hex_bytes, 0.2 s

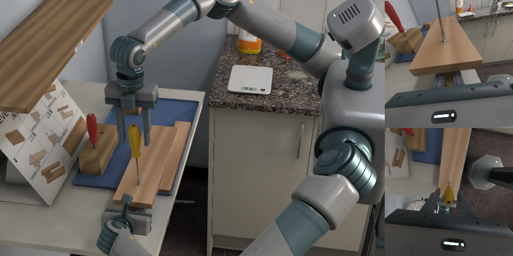R -156 867 1217, 0 100 1, 98 0 -17, 55. L -156 1106 1214, 16 41 90, 98 0 -17, 18. Base. Camera 1136, 0 56 83, 100 0 0

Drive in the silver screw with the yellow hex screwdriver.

800800800800800800907800800800800800800FFF800800800
